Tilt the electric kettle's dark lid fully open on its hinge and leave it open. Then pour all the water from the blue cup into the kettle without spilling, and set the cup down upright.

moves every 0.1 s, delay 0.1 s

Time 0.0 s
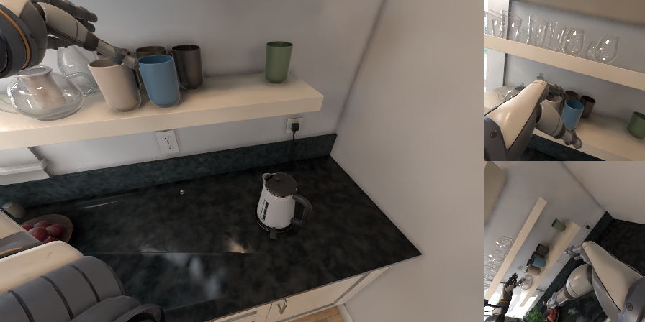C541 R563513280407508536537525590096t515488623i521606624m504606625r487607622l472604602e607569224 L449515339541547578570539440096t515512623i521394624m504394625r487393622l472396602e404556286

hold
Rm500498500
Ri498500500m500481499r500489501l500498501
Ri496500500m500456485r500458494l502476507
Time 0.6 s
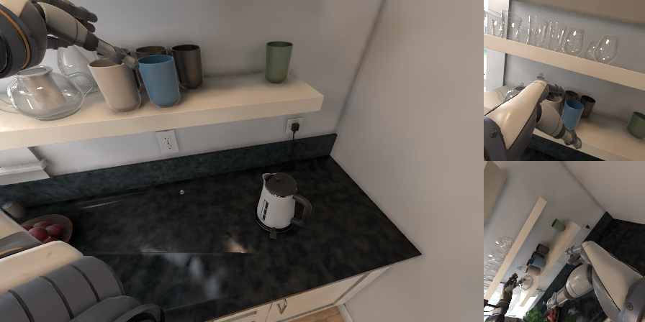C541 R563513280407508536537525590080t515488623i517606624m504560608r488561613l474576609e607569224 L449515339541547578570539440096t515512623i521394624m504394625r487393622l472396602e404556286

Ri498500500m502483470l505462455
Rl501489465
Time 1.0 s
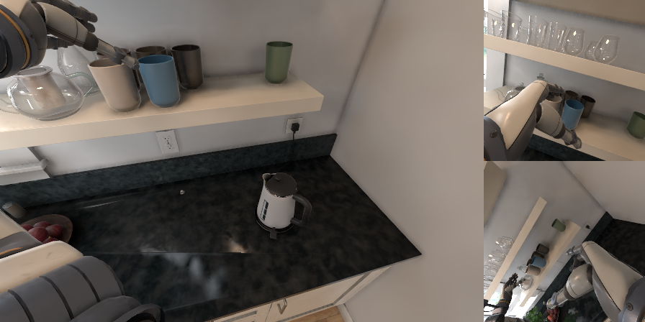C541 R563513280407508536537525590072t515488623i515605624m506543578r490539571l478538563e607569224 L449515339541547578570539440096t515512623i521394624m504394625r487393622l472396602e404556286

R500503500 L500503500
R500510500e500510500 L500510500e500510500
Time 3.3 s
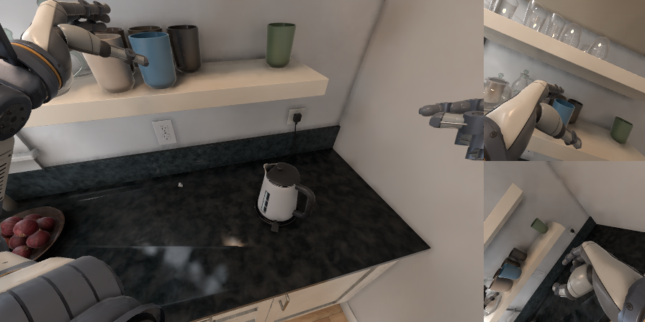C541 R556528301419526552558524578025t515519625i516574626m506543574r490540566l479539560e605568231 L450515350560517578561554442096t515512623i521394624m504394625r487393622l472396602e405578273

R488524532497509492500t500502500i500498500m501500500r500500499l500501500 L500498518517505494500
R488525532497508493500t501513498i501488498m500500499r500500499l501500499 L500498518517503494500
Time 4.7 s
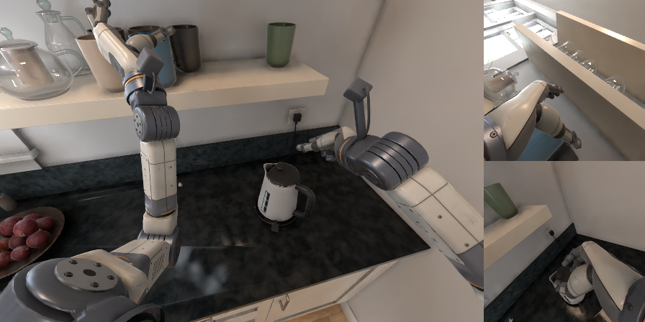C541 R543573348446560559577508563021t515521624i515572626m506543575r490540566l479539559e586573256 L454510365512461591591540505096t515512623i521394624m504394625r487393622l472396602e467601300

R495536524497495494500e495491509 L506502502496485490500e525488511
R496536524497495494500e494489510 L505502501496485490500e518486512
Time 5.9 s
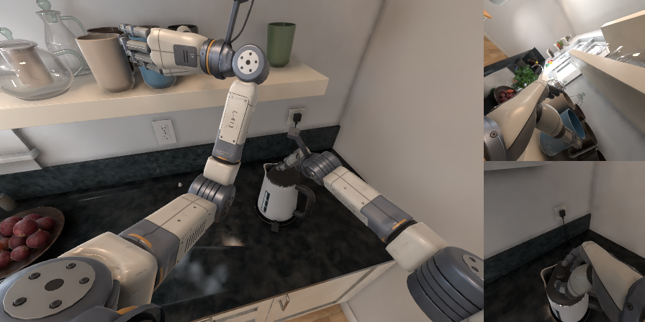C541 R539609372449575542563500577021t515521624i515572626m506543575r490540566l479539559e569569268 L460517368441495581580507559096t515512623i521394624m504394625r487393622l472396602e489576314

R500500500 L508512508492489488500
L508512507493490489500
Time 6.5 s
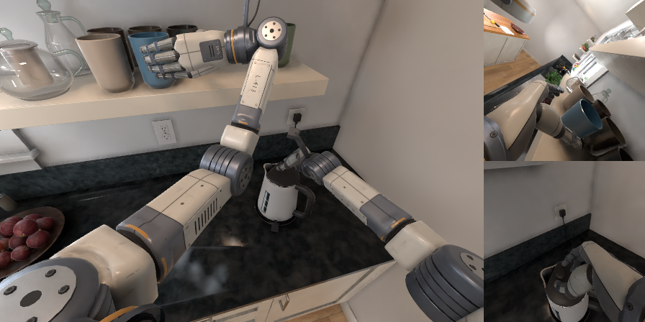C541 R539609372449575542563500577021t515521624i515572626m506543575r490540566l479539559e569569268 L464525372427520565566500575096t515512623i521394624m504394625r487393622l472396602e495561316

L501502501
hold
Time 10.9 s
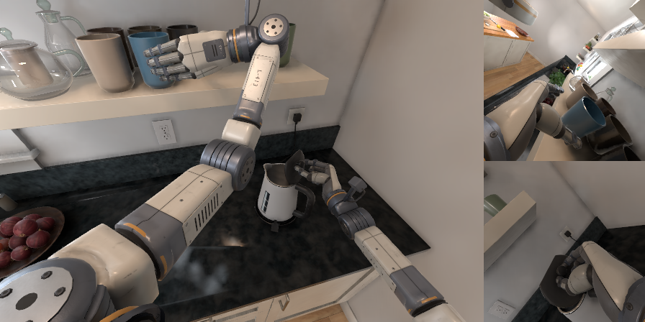C541 R552604362425505566566497575007t514531624i515562625m507544568r490542560l479540555e579592247 L464526372426522564566501575096t515512623i521394624m504394625r487393622l472396602e496560316

R507501494506500507500r500501497l500501498
R504500496504500504500t501504499i500496499r500501499
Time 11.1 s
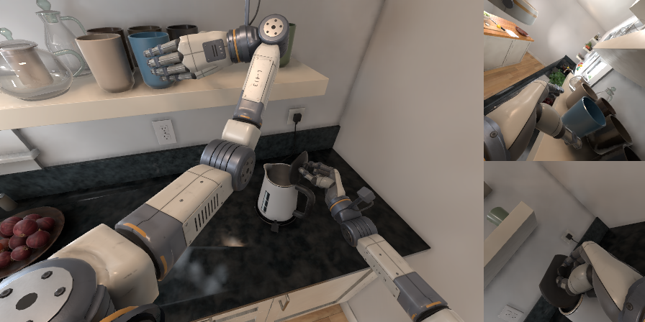C541 R554604360425496566566497575006t514531624i515561625m507544566r490542559l478541553e579593247 L464526372426522564566501575096t515512623i521394624m504394625r487393622l472396602e495560316

R502499498502500502500t500501500i500499500m500500501r500500501l500500501
Rt500499500i500501500
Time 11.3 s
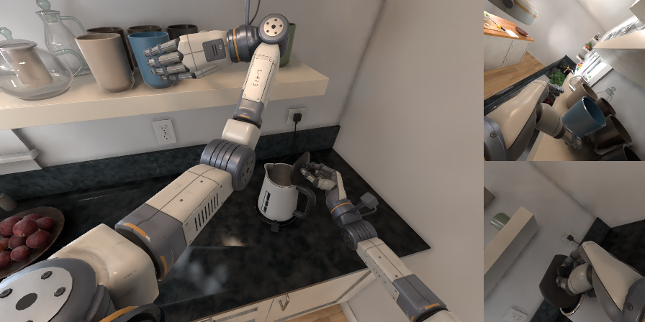C541 R555604360425493565566497575007t514531624i515562625m507544565r490542558l478541552e579593247 L464526372426522564566501575096t515512623i521394624m504394625r487393622l472396602e496560316

Rt500497500i500503500
Rt501495500i500505500
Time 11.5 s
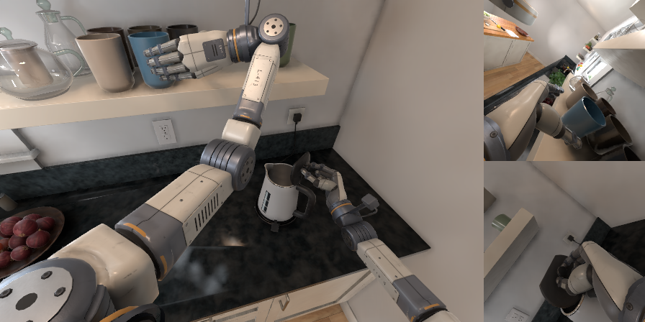C541 R555604360425492566566497575009t513530624i515563625m507544566r490542559l478541554e579593247 L464526372426522564566501575096t515512623i521394624m504394625r487393622l472396602e496560316

Rt501493500i500507500m500499503r500500502l501499502
Rt501495500i500506500m500498504l501498503
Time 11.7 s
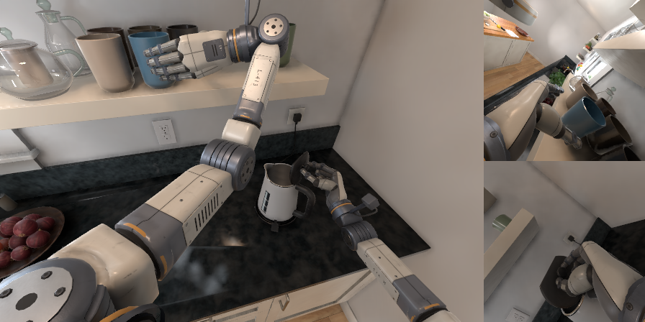C541 R555603360425492566566497575013t514527624i515567625m507544566r490542559l478541554e579593247 L464526372426522564566501575096t515512623i521394624m504394625r487393622l472396602e496560316

Ri500503500m499500506l500499504
Rm499501505r500500502l500499503
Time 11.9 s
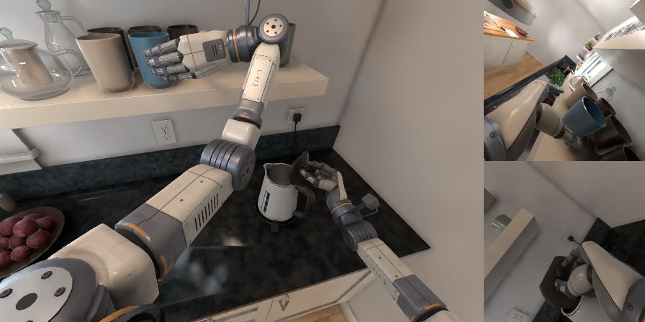C541 R555603360425492566566497575018t514523624i515571625m507542570r490542561l479540556e579593247 L464526372426522564566501575096t515512623i521394624m504394625r487393622l472396602e496560316

hold
R500501500r500500502l500500501
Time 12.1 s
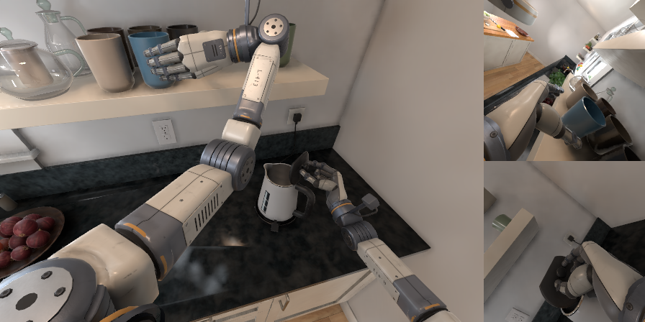C541 R555604360425492566566497575019t515523624i515571625m506543573r490542562l478539558e579593247 L464526372426522564566501575096t515512623i521394624m504394625r487393622l472396602e496560316

Rr500500502l500500501
hold
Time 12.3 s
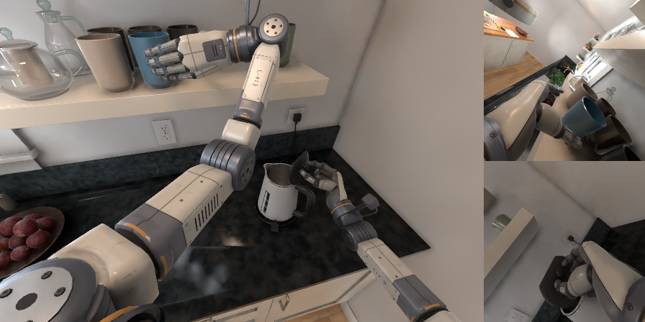C541 R555604360425492566566497575020t515523624i515571625m506543574r490542563l478539559e579593247 L464526372426522564566501575096t515512623i521394624m504394625r487393622l472396602e496560316

R500500499t501496500i500504500r500499501 L499500501
R503500497r500499501 L497501503
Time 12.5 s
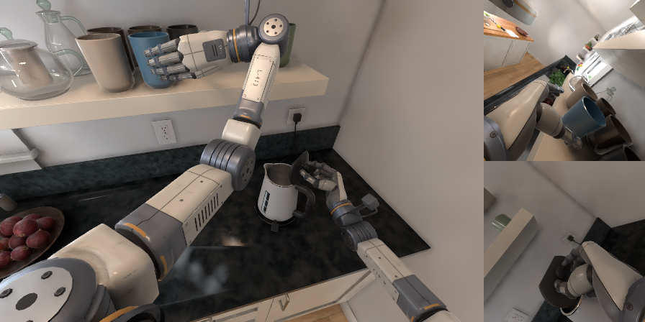C541 R555604360425492566566497575021t515522624i515572625m506543574r490542564l478539559e579593247 L464526372426522564566501575096t515512623i521394624m504394625r487393622l472396602e495560316

R508500494t500496500 L494503506500499499500
R515499488r500499501 L490505511
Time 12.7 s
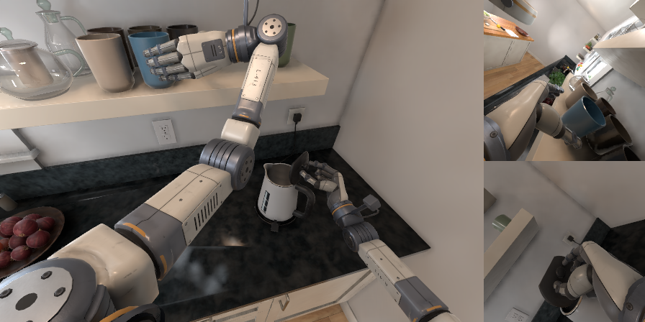C541 R557604359425492566566497575025t515519624i515575625m506544574r490541565l478539559e580593246 L463526374426523563565500576096t515512623i521394624m504394625r487393622l472396602e495559316

R521498481 L484507516
R528495474 L477509521501499500500
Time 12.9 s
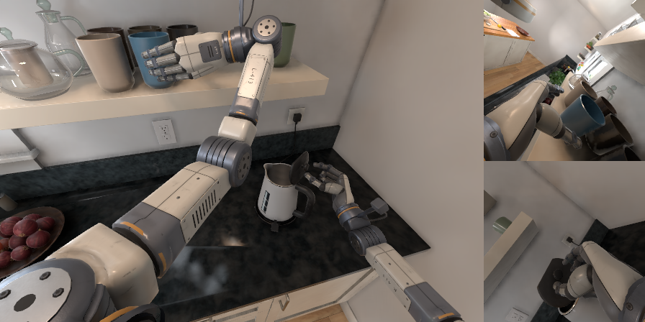C541 R561603355425492566566497575026t515518624i515575625m506544574r490540566l478539559e584593241 L460528377426523563565500576096t515512623i521394624m504394625r487393622l472396602e493558317

R531492471 L473509523
R529492473 L475508521
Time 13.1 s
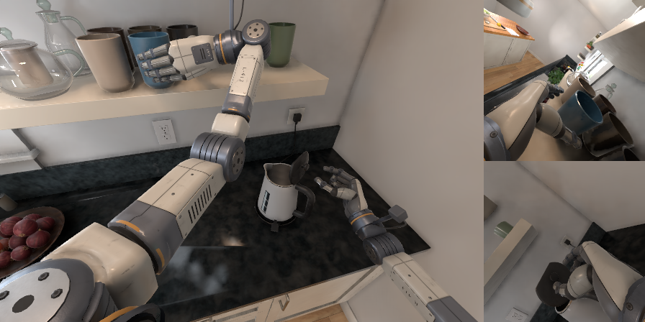C541 R568601348425493566566497575026t515518624i515575625m506544574r490540566l478539559e590591235 L454530382425522563564499577096t515512623i521394624m504394625r487393622l472396602e489556319

R523492478 L479506518
R516494485 L486504512
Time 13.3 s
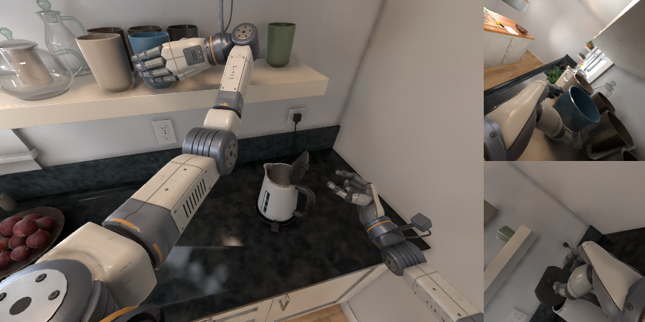C541 R573600343425493566566497575026t515518624i515575625m506544574r490540566l478539559e594589230 L449531387425522563564499577096t515512623i521394624m504394625r487393622l472396602e486554320

R509496491 L492503507
R504498496 L496501504
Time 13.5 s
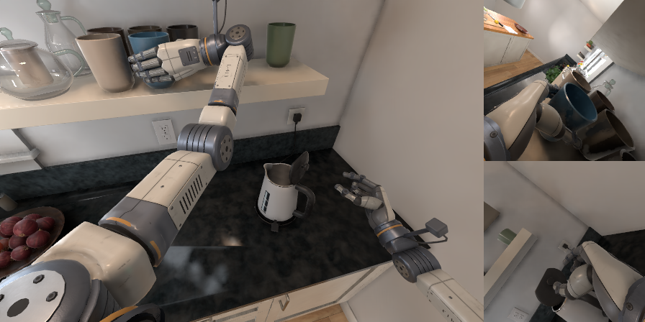C541 R575599341425492566566497575026t515518624i515575625m506544574r490540566l478539559e596588228 L447532388425522563564499577096t515512623i521394624m504394625r487393622l472396602e485553321

hold
hold
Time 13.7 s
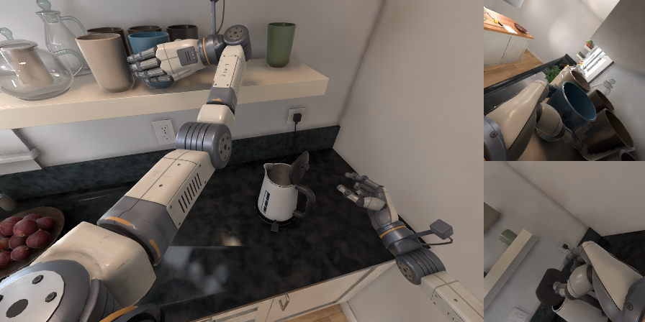C541 R576599341425492566566497575026t515518624i515575625m506544574r490540566l478539559e596588228 L446532388425522563564499577096t515512623i521394624m504394625r487393622l472396602e485553321

Lt500495501m500506500r500506500l500504502
R500500500 Lt500489501m500512500r500512500l500509505
Lt500488501m500512500r500512500
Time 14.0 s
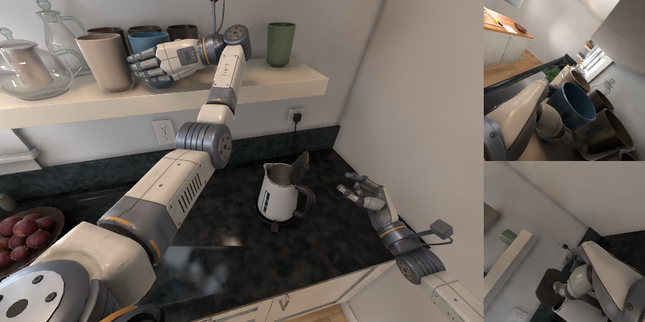C541 R576599341425492566566497575026t515518624i515575625m506544574r490540566l478539559e596588228 L447532388425522563564499577096t515509624i521394624m504397625r488397622l472398604e485553321

Lt500487500m500512500r500512500l500506503
Lt500499500i500501500m500501500r500501500l501500500
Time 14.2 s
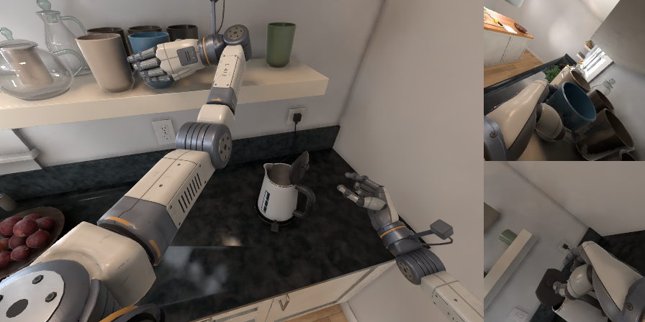C541 R576598341425492566566497575026t515518624i515575625m506544574r490540566l478539559e596588228 L447532388425522563564499577088t515502624i521394624m504404625r487403621l472404607e485553321

Lt500489502i500506502m500502500r500502500
Lt500479501i500511503m500505500
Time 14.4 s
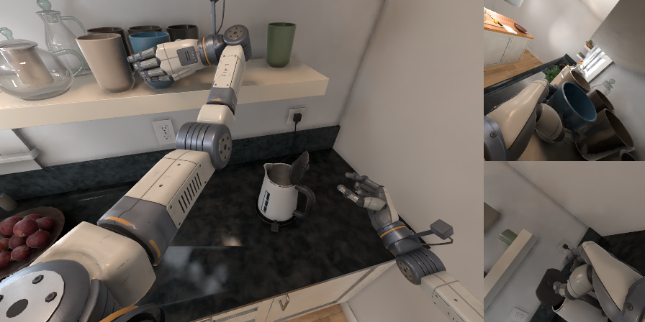C541 R576598341425492566566497575026t515518624i515575625m506544574r490540566l478539559e596588228 L447532388425522563564500577088t515503624i521395624m504404625r487403621l472404607e485553321

Lt501472500i500513503m500508500r500505501
hold
